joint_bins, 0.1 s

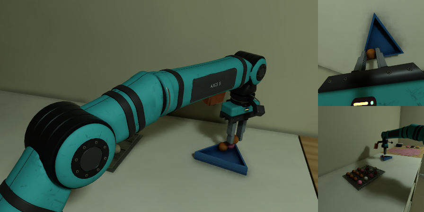R joints 11 38 54 0 88 -77, 1002 -182 71, 0 1 -100, -92 40 1, 27. Camera 166 -444 558, 76 50 -42, 56 -83 5

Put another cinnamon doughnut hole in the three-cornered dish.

128 128 132 128 125 128 62
